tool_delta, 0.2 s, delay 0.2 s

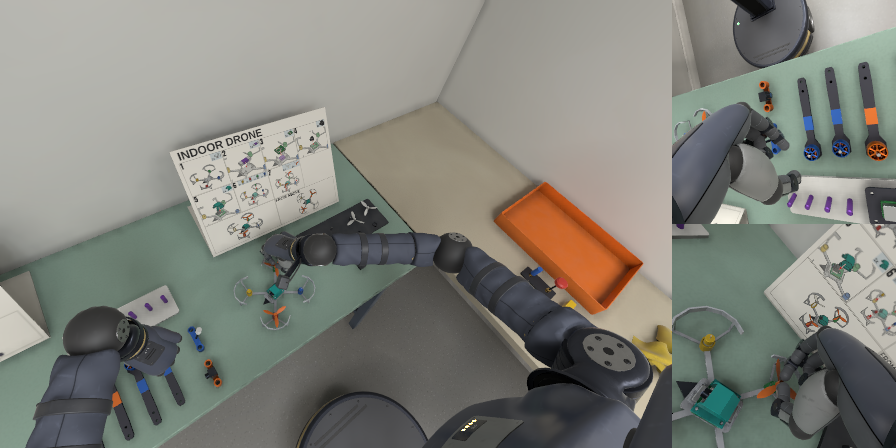R -34 818 394, -3 100 1, -82 -3 57, 0, tips 17 35 106, 19 53 108, 6 45 63, -10 42 56, -22 42 51. L -260 723 146, -44 82 37, -78 -55 31, 16, tips 15 -25 124, 15 -69 126, 7 -43 74, -10 -40 66, -21 -39 59. Base. Camera 845, 14 83 55, 99 -16 0

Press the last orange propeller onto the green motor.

R500500500500500500504t501498500i499507500m500498507r500498506l500499504 L500500500500500500499t500500500i500500500m500500500r500500500l500500500 B500500500
